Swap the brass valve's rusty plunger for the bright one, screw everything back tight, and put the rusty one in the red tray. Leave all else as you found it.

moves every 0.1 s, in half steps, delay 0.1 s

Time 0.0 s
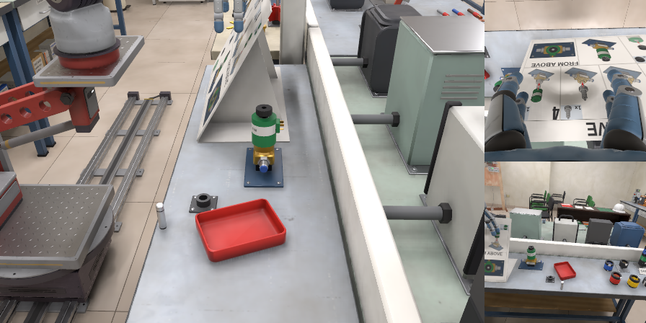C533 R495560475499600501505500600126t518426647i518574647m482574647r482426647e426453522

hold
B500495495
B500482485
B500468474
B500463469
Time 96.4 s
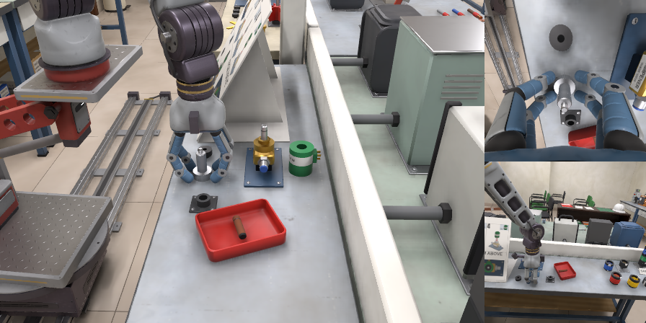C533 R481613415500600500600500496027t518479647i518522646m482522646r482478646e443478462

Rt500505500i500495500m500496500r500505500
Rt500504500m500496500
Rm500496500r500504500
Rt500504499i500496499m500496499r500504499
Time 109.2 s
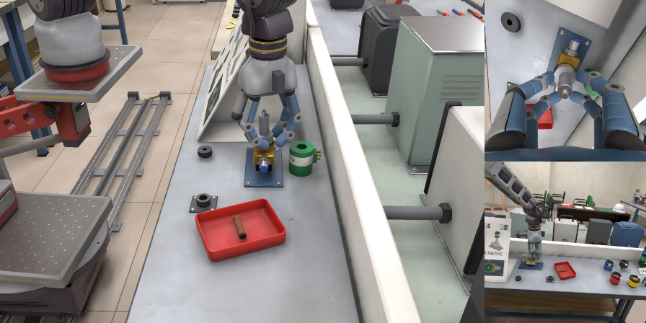C533 R510598417500600500598500522029t518478647i518523647m482514644r482486644e453480469

R483500504501612498500i500484495m500493498r500507498
R484500507501612498500t500512496m500495498r500505498
R487500510500614500500t500511496i500485495m500499499r500501499
R491500513500614500500t500509497i500488496m500503501r500497501
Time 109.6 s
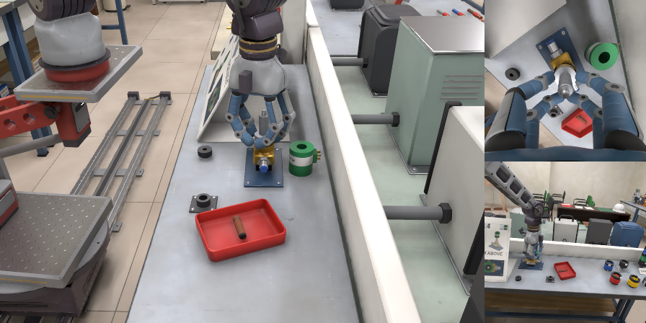C533 R506598418500600500581500442028t518478647i518523647m482508642r482492642e451478469

R492500516501612498500t500507498i500490497m500506502r500494502
R495500518501612498500
R500500517500612500500t500508498i500489497m500502501r500498501
R502500516502612501500t500510497i499486495m500498499r500502499
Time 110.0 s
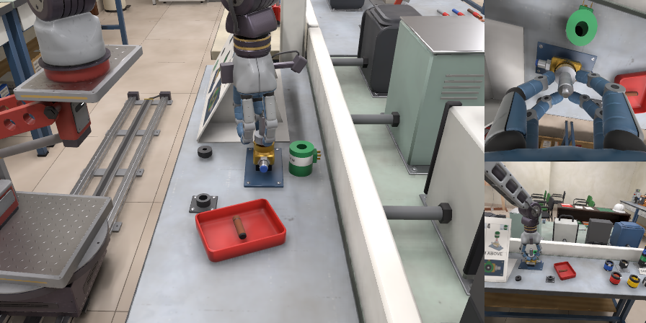C533 R504598421500600500509500400029t518478647i518523647m482512644r482488643e450476471

R507500516501614498500t501512496i499483494m500494498r500506498
R509500514501614498500m500495498r500505498
R512500513500612500500t500511496i499485495m500498499r500502499
R513500509500612500500t500510497i499486496m500501501r500499501
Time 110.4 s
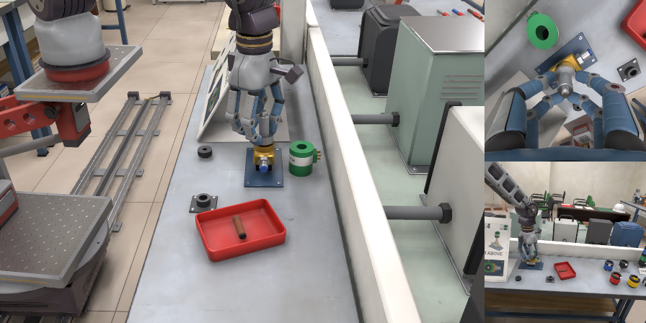C533 R506598424500600500431500428028t519478647i518523646m482509642r482492642e450476473

R515500506501608498500t500508498i499488497m500504502r500496502
R514500503501590498500i499489497
R510500502502564501500t500506499i499492498
R504500500502532501500t500502499i500497499m500499499r500501499
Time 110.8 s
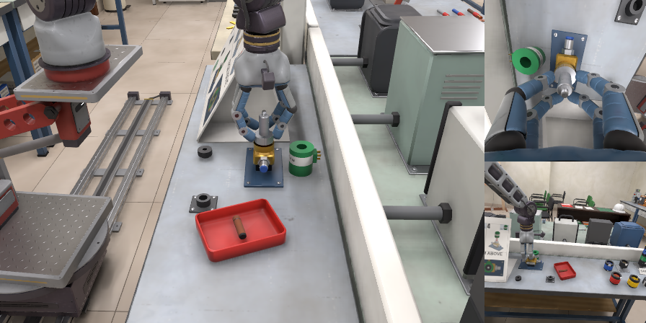C533 R509598426500600500400500497029t519478647i518523646m482511644r482489643e452476473

R500500500500502500500t500500499i500500499m500498499r500502499
R496500500500474500500i500501500
R492500499500450500500t500499500m500500499r500500499
R488500498500422500500i500501500m500501500r500499500
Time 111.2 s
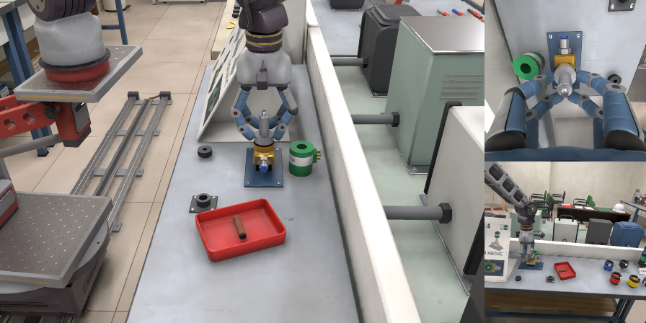C533 R509598426500600500400500502031t519477647i518524646m482510643r482490643e452477473

R485500494497398501500t500497500i500503500m500503500r500497500
R485500490497390501500t500493500i500507500m500511502r500489502
R487500489500388500500t500494500i500506500m500514503r500485503
R490500487500388500500t500498500i500503500m500513503r500486503
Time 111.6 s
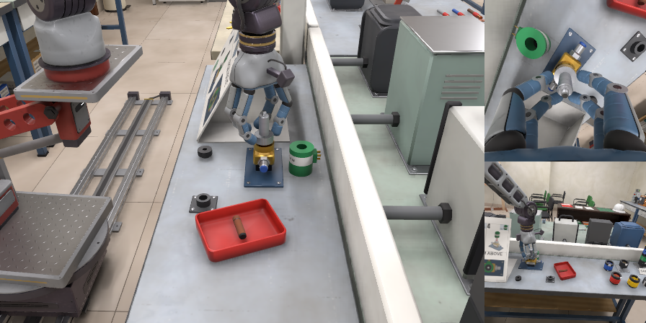C533 R506598425500600500422500437038t519474647i518527647m482513643r482487643e451476473

R492500486499388502500i500499500m500509502r500490502
R496500483499388502500m500505501
R499500480500388500500m500503501r500497501
R503498482500388500500
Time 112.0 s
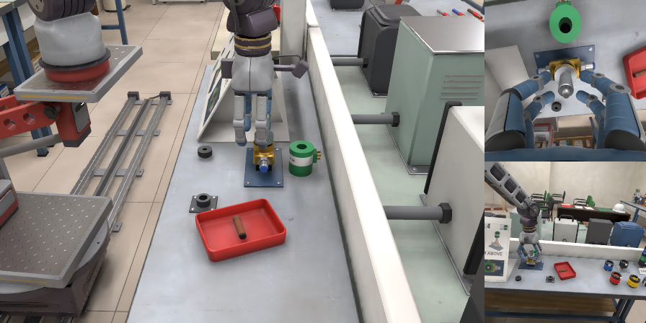C533 R504598422500600500496500400042t519471647i518529647m482526646r482473646e450476471

R508500486499386502500
R511500487499386502500m500501500
R513502488500388500500
R516500491500388500500
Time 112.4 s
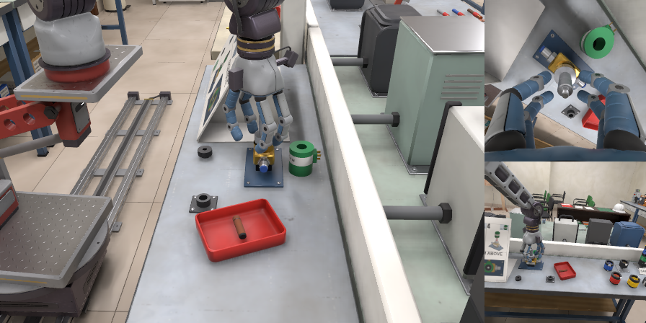C533 R506598418500600500573500431042t519471647i518529647m482528647r482472647e451478469

R517500496500388500500
R517500500500388500500
R516500502498388499500
R517500506497388501500
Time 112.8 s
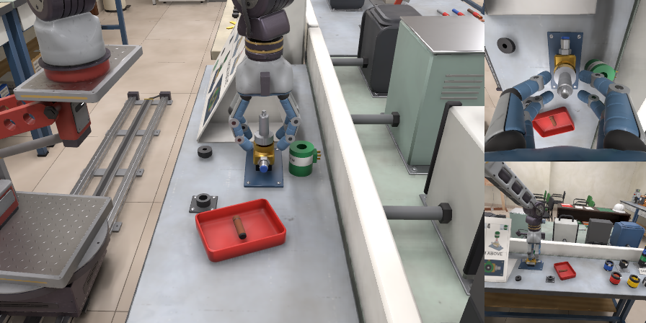C533 R509598417500600501600500509042t519471647i518529647m482529647r482472647e453480468

R514500508499388502500
R513500511500388500500
R509500514500388500500
R506500517500388500500
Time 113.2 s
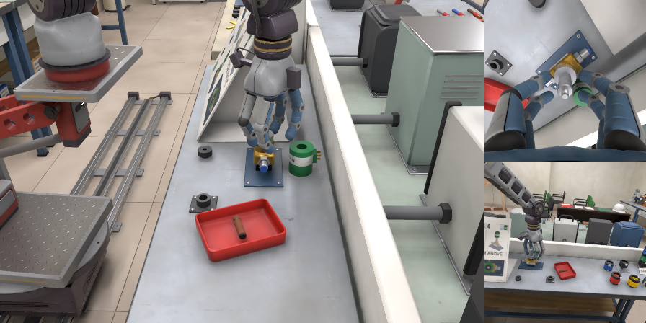C533 R513598419500600500559500581042t519471647i518529647m482529647r482472647e454481469

R504500517500392500500t500502500i500498500m500498500r500502500
R501498513498410499500t500505500i500495500m500495500r500505500
R498500510497436501500t500505500
R498500506499466502500t500505500i500495500m500495500r500505500
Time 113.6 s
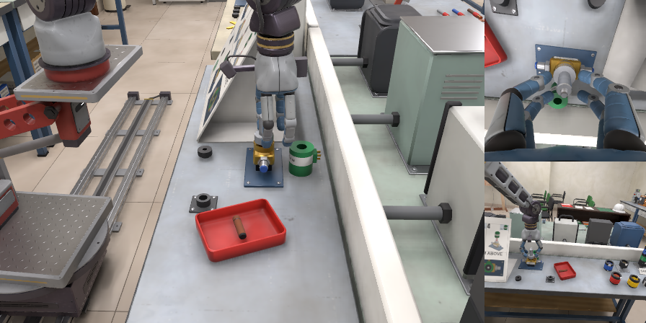C533 R514598422500600500485500599038t519473647i518527647m482527647r482473647e454480471

Rt500505500i500495500m500495500r500505500
Rt500504499i500495499m500495499r500505499
Rt500510496i500486495m500487495r500513495
Rt500516494i500478492m500480492r500519492
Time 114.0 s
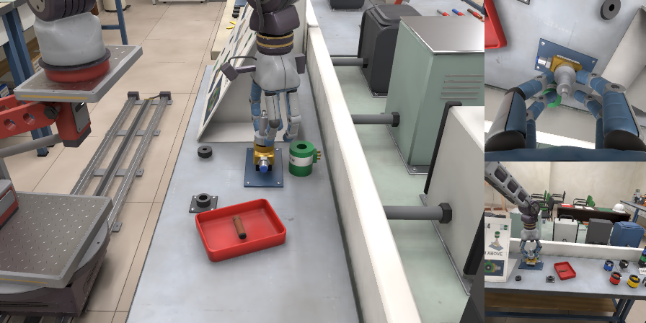C533 R513598423500600500470500596031t519477647i518523647m482521647r482479647e455480472

R500500500500502500500t500517493i500478491r500518492
R501500498501508498500t500518493i500476491m500487495r500513495
R500500496501528498500t500518494m500494498r500506498
R501500492500552500500t500517495i500478492r500505499
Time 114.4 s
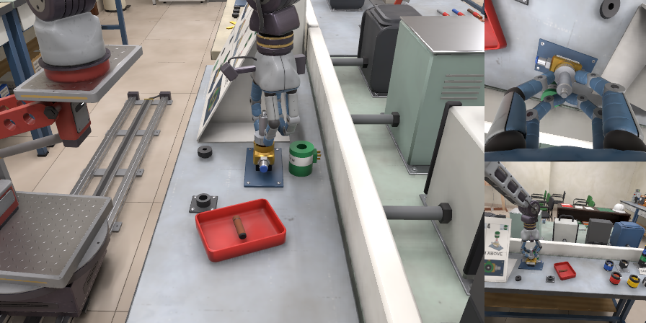C533 R513598422500600500473500596028t519478646i518522646m482506641r482494640e454480471

R501500487500578500500t500516495m500496499r500504499
R497500486500600500500t500514495i500481493m500498499r500502499
R493500484502610501500t500511497i500485496m500502501r500498501
R491500486503612499500t500509497i500489497m500505502r500495502
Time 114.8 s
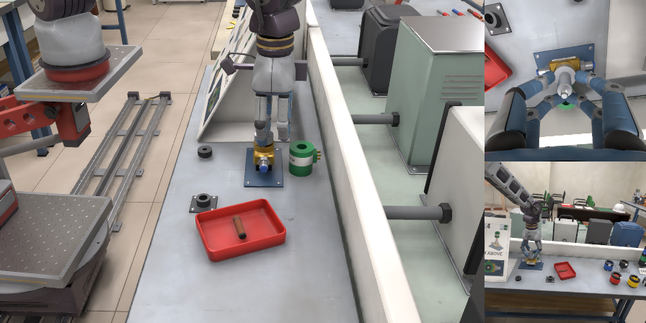C533 R513598420500600500528500596028t519478647i518522646m482506641r482494641e455480470

R488500487501612498500t500507498i500492498m500507503r500493503
R487500491500614500500t500505499i500493499m500508503r500492503
R485500494500614500500i500494499
R484500496500612500500i500493498m500503501r500497501
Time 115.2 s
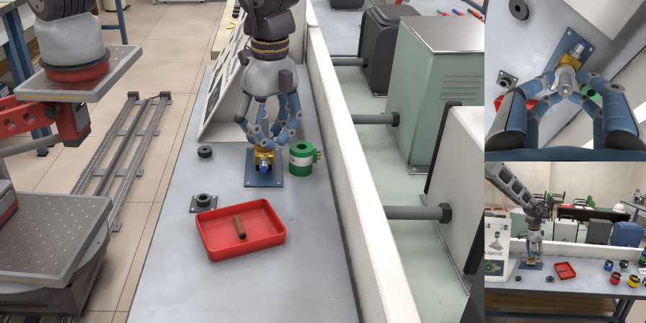C533 R511598417500600500591500542029t518478647i518523647m482513644r482487644e453481469

R483500500501612498500t500506498
R483502504501612498500i500492498
R484502509500612500500t500507498m500499500r500501500
R487500510500612500500t500508498i500489497m500497499r500503499
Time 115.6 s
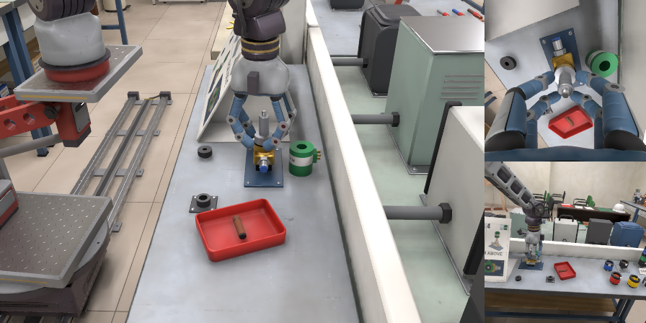C533 R507598417500600500592500460029t518478647i518523647m482515645r482485645e451479469

R491500513501614498500t500509497i500487496m500495498r500505498
R492500516501614498500t500508497i500488496m500496498
R495500518502612501500t501507498i500490497m500500499r500501500
R500500517502612501500t501506498i500492497m500503501r500497501
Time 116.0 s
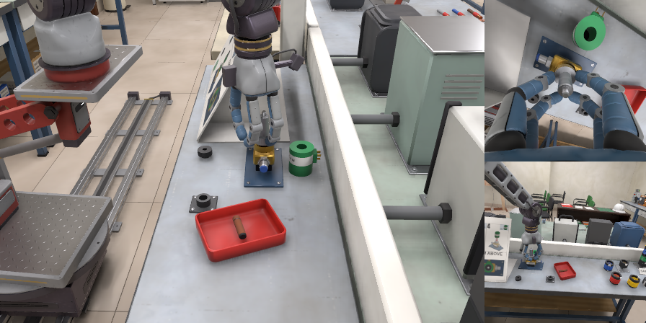C533 R505598420500600500530500405028t518478647i518522647m482512644r482488643e450477470

R502500516500612500500
R507500516501614498500t500506498
R509500514501614498500t500508497i500488496m500498499r500502499
R512500513500612500500t500510497i500484495m500494498r500506498
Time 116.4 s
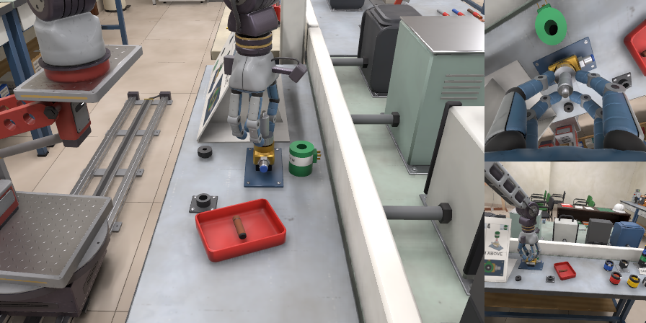C533 R505598424500600500448500415029t519478647i518523646m482514644r482486644e450476472

R513500509500612500500t500512496i500483494m500492497r500508497
R515500506501608498500t500513496i500481494m500492497r500507497
R514500503501590498500t500512496i500483495m500497499r500503499
R510500502500564500500t500508497i500489496m500501500r500499500
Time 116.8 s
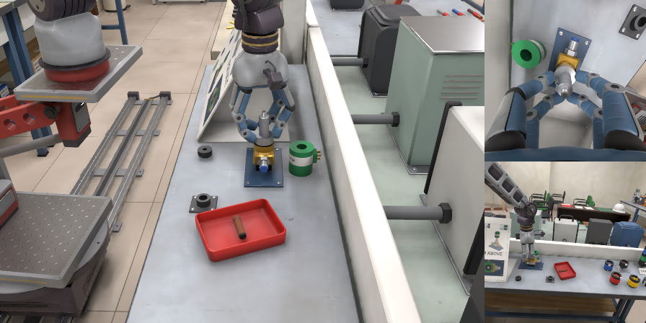C533 R508598426500600500402500481028t518478647i518522646m482507642r482493642e451476473

R504500500500532500500t500503499i500496499
R500500500500502500500t500499500i500501500
R496500500500474500500m500501500r500499500
R492500499500450500500t500499500i500501500m500502501r500498501
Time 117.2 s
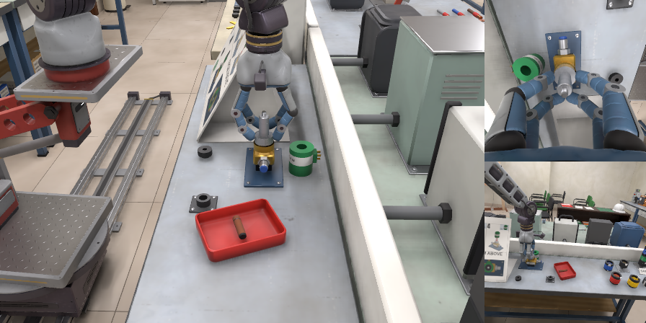C533 R509598426500600500400500509030t518477647i518523646m482508642r482492642e452477473

R488500498500422500500t500499500
R485500494499398502500t500497500i500502500m500504501r500496501
R484500492499390502500t500494500i500506500m500511502r500489502
R487500489500388500500t500495500i500506500m500515503r500485503
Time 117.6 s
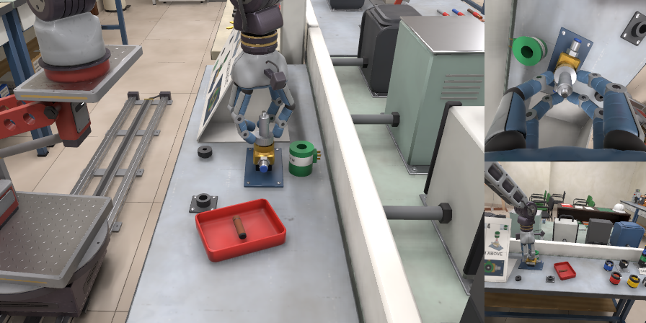C533 R507598425500600500411500455033t518475647i518525647m482510643r482490643e451476473

R491500486500388500500t500498500i500504500m500514503r500486503
R493500484499388502500i500501500m500510502r500490502
R496500483499388502500i500499500
R500500483500386500500m500503501r500497501
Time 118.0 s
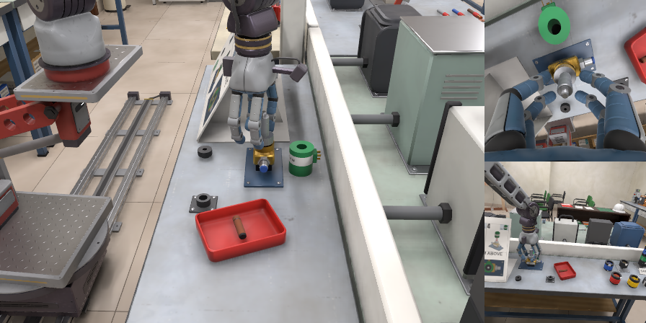C533 R505598422500600500475500403043t518471647i518530647m482525646r482475646e450476472

R505500482500386500500
R506500483500388500500
R509500487500388500500m500501500r500499500
R513500490498388499500
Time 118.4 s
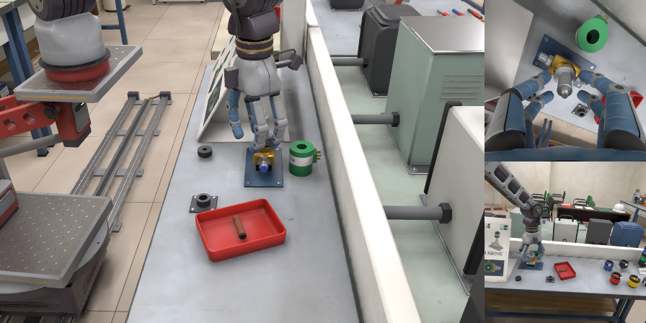C533 R505598419500600500556500417042t518471647i518529647m482528647r482472647e450478469

R516500493498388499500
R517500496499388502500
R518500498499388502500
R518500503500388500500
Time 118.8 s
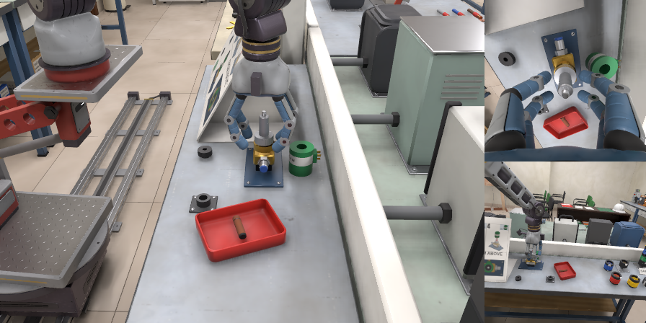C533 R508598417500600500599500488042t518471647i518529647m482529647r482471647e452480468

R515500506500388500500
R514500508498388499500
R513500511498388499500
R511500515499388502500
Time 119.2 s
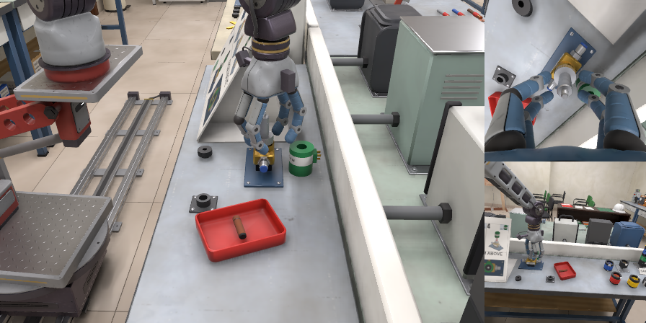C533 R512598418500600500575500566042t518471647i518529647m482529647r482471647e454481469

R506500517499388502500
R502500516500390500500t500503500i500498500m500498500r500502500
R499498513500410500500t500506500i500495500m500495500r500505500
R498500510500436500500
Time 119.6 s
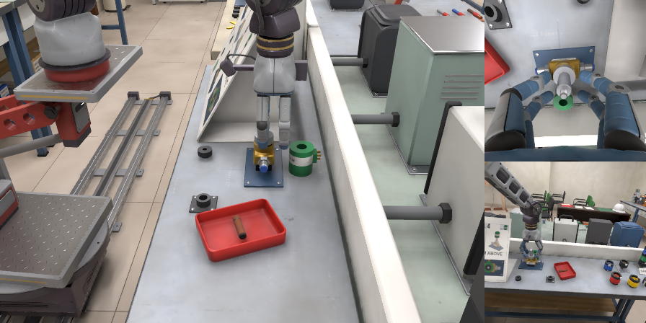C533 R513598421500600500500500600041t518472647i518529647m482529647r482471647e455480471

R500500506500466500500t500506500i500495500m500495500r500505500
Rt500501500i500495500m500495500r500505500
Rt500503499i500497499m500497499r500503499
Rt500509497i500489497m500490497r500510497
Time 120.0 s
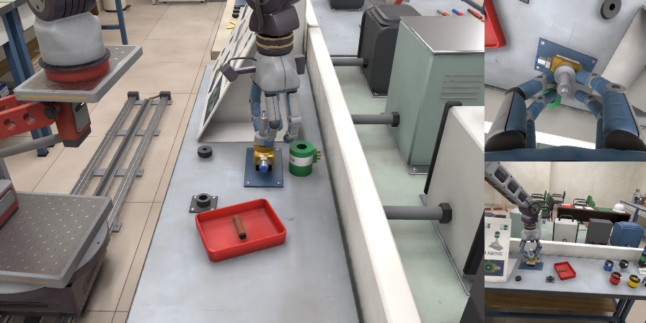C533 R513598423500600500470500595031t519477647i518524647m482523647r482477647e455480471

Rt500516494i500482493m500482493r500517493
R500500500500504500500t500518493i500478491m500480492r500520492
R501500498500510500500t500519493i500477491m500484494r500516494
R500500496500528500500t500518494i500478492m500493498r500507498
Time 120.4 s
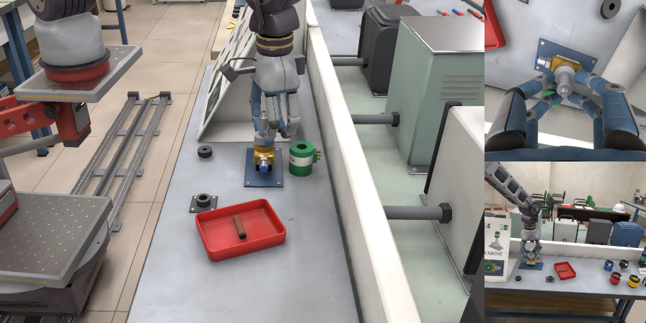C533 R513598423500600500471500596028t519478646i518522646m482507641r482492641e455480471

R500500494500550500500t500516494i500480493m500497499r500504499
R498500489500578500500t500514496i500483495m500499500r500501500
R497500486500600500500t500511497i500488497m500503502r500497502
R493500484500610500500t500509497i500490497m500506502r500494502
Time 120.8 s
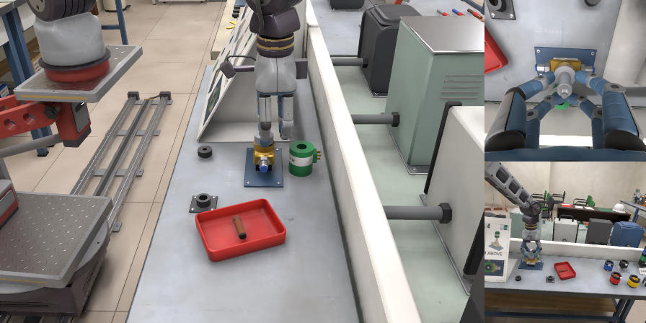C533 R514598421500600500508500600028t518478647i518522646m482506642r482494641e455480470

R491500486501614498500t500507498i500493498m500507502r500493502
R488500487501614498500t500506498i500494498m500508502r500492502
R487500491502612501500i500495499m500506502r500494502
R483500494502612501500t500508498i500491498m500500501r500500501
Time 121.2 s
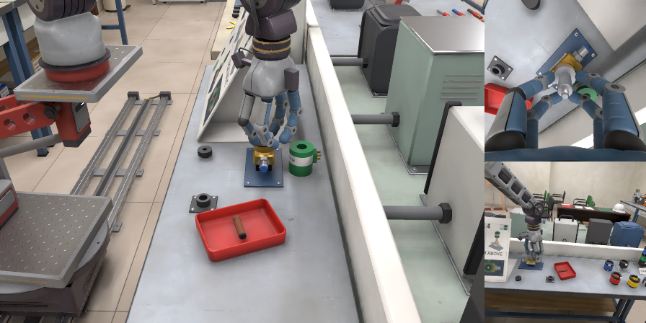C533 R512598418500600500580500560029t518478647i518523646m482513644r482487644e454481469

R482500497501614498500t500512497i500486496m500493498r500507498
R482500502501614498500t501515495i500480493m500488495r500512495
R483502504500612500500t501513495i500483494m500492496r500508496
R486500508500612500500t501509497i500487496m500501500r500499500
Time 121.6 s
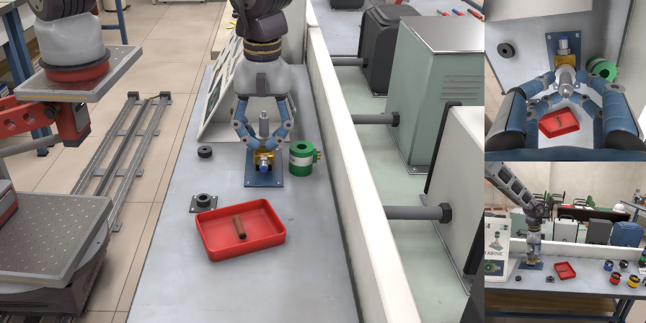C533 R508598417500600500598500480028t518479647i518523647m482510643r482490643e452479468

R487500510500612500500t500507498i500490498m500506503r500494503
R491500513501612498500t500505498i500492498m500508503r500492503
R494500517501614498500t500505499i500494499m500507503r500493503
R496500516500614500500t500504499i500495499m500506502r500494502
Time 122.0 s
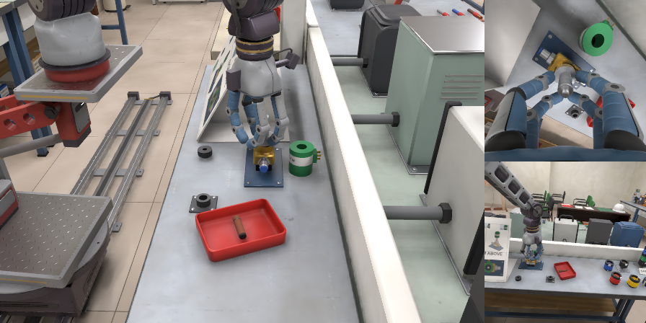C533 R505598419500600500550500413029t518478647i518523647m482512644r482488644e450477470

R500502517500612500500t500505499i500494499m500503501r500497501
R504502517501612498500t500506498i500493498m500501500r500499500
R507500516501614498500m500499499r500501499
R509500514503614499500i499492497
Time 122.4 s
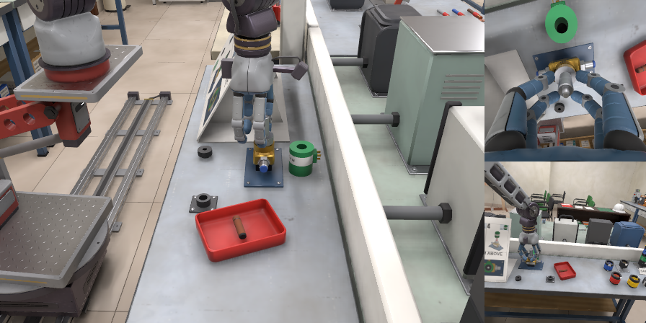C533 R505598423500600500467500405029t518478647i518523647m482517646r482483645e450476472

R513500511502612501500t500508498i499490497m500497499r500503499
R514500508500612500500t500510497i499486496m500494498r500506498
R515500506500608500500t500512496i499484495m500492497r500508497
R514500503501590498500i499485495r500506498
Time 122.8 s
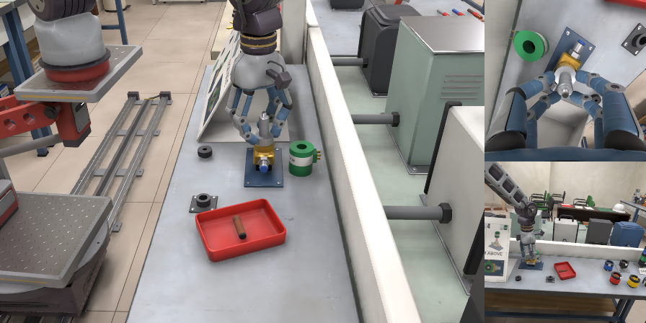C533 R507598425500600500407500462029t518478647i518523646m482514644r482486644e451476473

R510500502500564500500t500508498i499490497m500498500r500502500
R504500500500532500500t500503499i500496499m500502501r500498501
R500500500500502500500t500499500i500501500m500504501r500496501
R496500500500474500500m500504501r500496501
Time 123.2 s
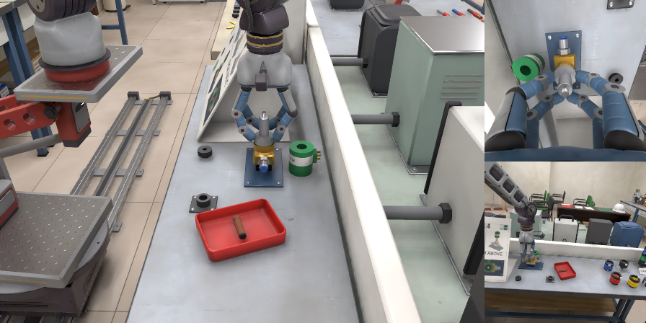C533 R510598426500600500401500510029t518478647i518523646m482509643r482491643e452477473

R492500499500450500500t500499500i500501500m500504501r500496501
R486500497500420500500t500499500i500501500
R485500494500398500500t500497500i500503500m500504500r500496500
R486500492500390500500t500493499i500507500m500511501r500490501
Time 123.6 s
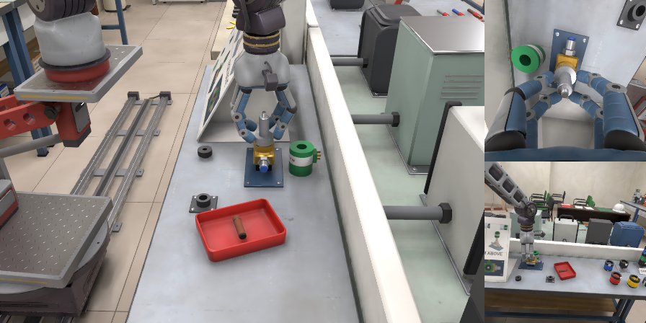C533 R508598426500600500404500474033t518476647i518525647m482513644r482486644e451476473

R487500489499388502500t500495500i500505500m500512502r500488502
R491500486497386501500i500503500m500511502r500489502
R493500484500386500500t500501500i500499500m500507502
R496498483500388500500r500496501
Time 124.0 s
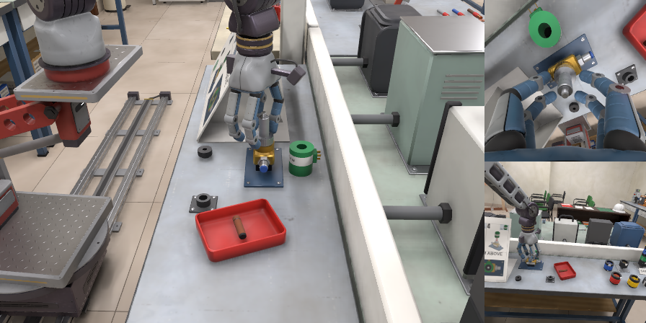C533 R505598423500600500456500410044t518470647i518530647m482524645r482476646e450476472

R500500483500392500500
R501500485499410502500
R502500490499434502500m500501500
R501500496500466500500
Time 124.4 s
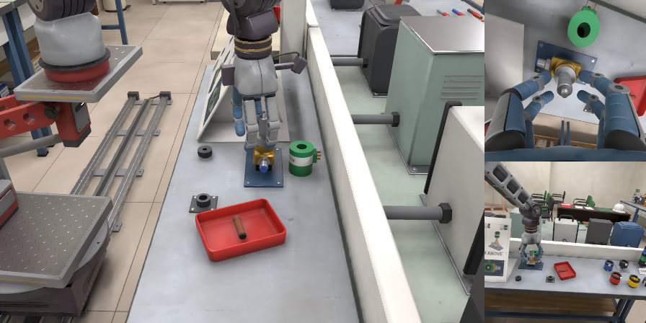C533 R505598420500600500531500405041t518472647i518529647m482528647r482472646e450477470

R500500500500490500500
R500500500
hold
Rt500502500i500498500m500498500r500501500
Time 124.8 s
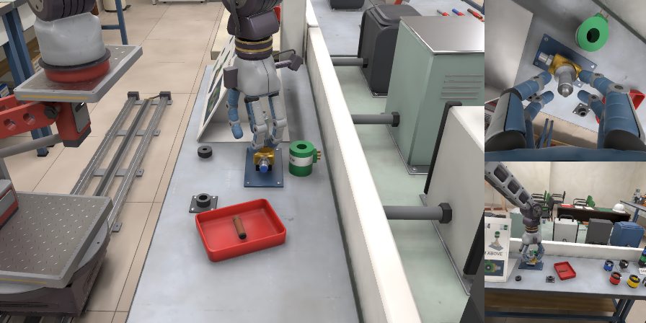C533 R505598419500600500546500411041t518472647i518529647m482528647r482472646e450477470

Rt500505500i500495500m500495500r500505500
Rt500505500i500495500
Rt500505500i500495500m500495500r500505500
Rt500505500i500495500m500495500r500505500
Rt500501500i500495500m500495500r500505500
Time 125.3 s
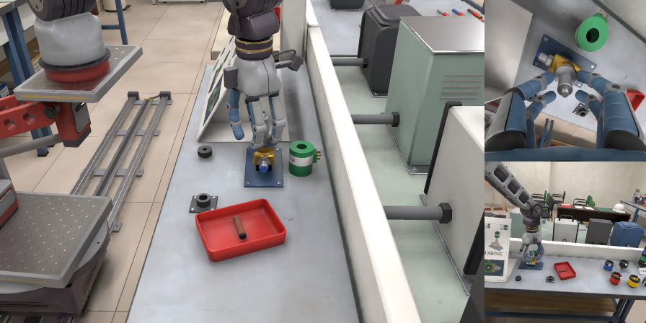C533 R505598419500600500546500411032t518476647i518524647m482524647r482477646e450477470

Ri500499500m500495500r500505500
Ri500500499m500495500r500505500
Rm500495500r500505500
Rm500495500r500505500
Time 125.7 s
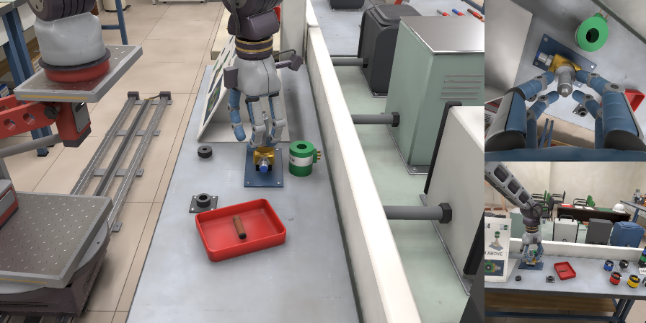C533 R505598419500600500546500411031t518476647i518524647m482518647r482482646e450477470

Rm500495500r500505500
Rm500495500r500505500
Rm500495500r500505500
Rm500495500r500505500
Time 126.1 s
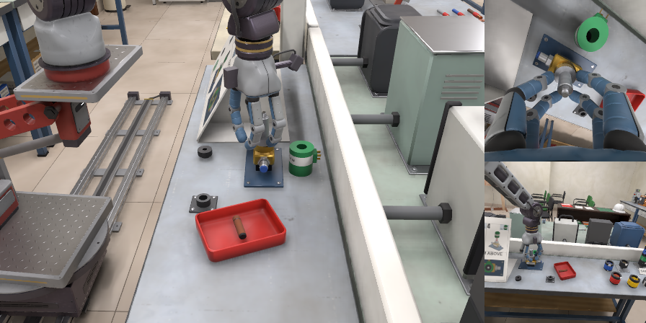C533 R505598419500600500546500411032t518477647i518524646m482513647r482488647e450477470

Rm500495500r500505500
Rm500495500r500505500
Rt500508497i500490497m500490495r500510495
Rt500525489i500467485m500470480r500530480
